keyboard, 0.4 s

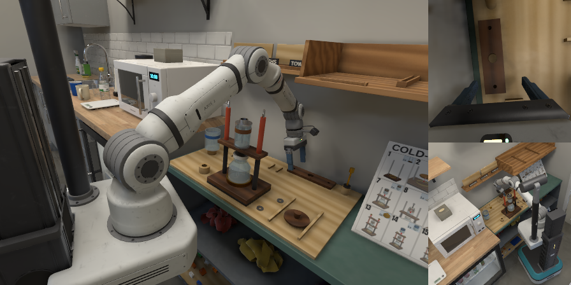R 374 459 864, 18 97 -18, -72 0 -69, 98. Base. Camera 520, 1 40 92, 100 -4 0

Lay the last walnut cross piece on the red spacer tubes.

> d4 f26 s4
